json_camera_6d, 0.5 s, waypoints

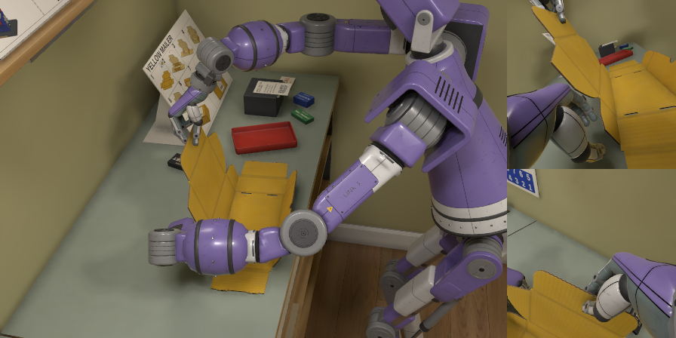R -154 -68 1511, 20 92 35, -97 12 23, 0, tips 16 37 124, 24 50 125, 8 49 125, -10 41 58. L -133 193 1480, 28 59 76, 17 75 -64, 38, tips 15 -20 124, 23 -74 125, 6 -73 125, -10 -40 66. Base. Camera 1921, -4 -79 -61
{"right": {"position": [-0.154, -0.068, 1.511], "rotation": [-0.169, 0.381, -0.909, -0.965, 0.123, 0.231], "gripper": 0.000, "thumb": [0.016, 0.037, 0.124], "index": [0.024, 0.050, 0.125], "middle": [0.008, 0.049, 0.125], "ring": [-0.010, 0.041, 0.058]}, "left": {"position": [-0.133, 0.193, 1.480], "rotation": [0.944, -0.309, -0.112, 0.169, 0.749, -0.641], "gripper": 0.038, "thumb": [0.015, -0.020, 0.124], "index": [0.023, -0.074, 0.125], "middle": [0.006, -0.073, 0.125], "ring": [-0.010, -0.040, 0.066]}, "base": [0.000, 0.000, 0.000]}

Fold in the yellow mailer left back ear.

{"right": {"position": [-0.138, -0.065, 1.511], "rotation": [-0.173, 0.382, -0.908, -0.971, 0.088, 0.222], "gripper": 0.000, "thumb": [0.017, 0.060, 0.114], "index": [0.021, 0.039, 0.120], "middle": [0.005, 0.040, 0.119], "ring": [-0.010, 0.043, 0.056]}, "left": {"position": [-0.133, 0.193, 1.480], "rotation": [0.945, -0.309, -0.112, 0.169, 0.749, -0.640], "gripper": 0.038, "thumb": [0.015, -0.020, 0.124], "index": [0.023, -0.074, 0.125], "middle": [0.006, -0.072, 0.124], "ring": [-0.010, -0.041, 0.066]}, "base": [0.000, 0.000, 0.000]}
